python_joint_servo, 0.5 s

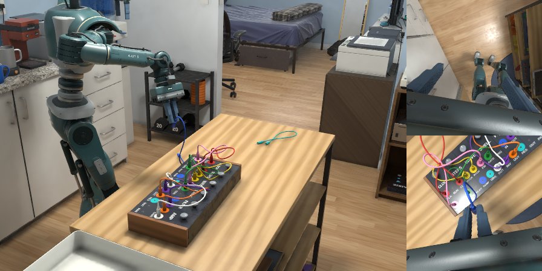R joints 77 129 -91 129 66 -75 90, 174 -585 1034, 4 -39 -92, -99 -10 0, 11. L joints -21 126 52 116 -49 96 -129, 331 252 1266, 0 0 -100, 0 -100 0, 110. Torso joints 480. Base. Camera -488 -1887 1621, 47 78 -41, 86 -51 1
right.servo_j([1.341, 2.256, -1.580, 2.250, 1.151, -1.310, 1.565])
right.gripper.move(0.011)
left.servo_j([-0.365, 2.191, 0.905, 2.025, -0.854, 1.671, -2.258])
left.gripper.move(0.110)
torso.move(0.480)
base.move(0.000, 0.000, 0.000)

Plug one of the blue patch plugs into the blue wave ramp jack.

right.servo_j([1.414, 2.282, -1.968, 2.017, 0.606, -0.928, 1.647])
right.gripper.move(0.000)
left.servo_j([-0.366, 2.191, 0.904, 2.028, -0.855, 1.669, -2.257])
torso.move(0.481)
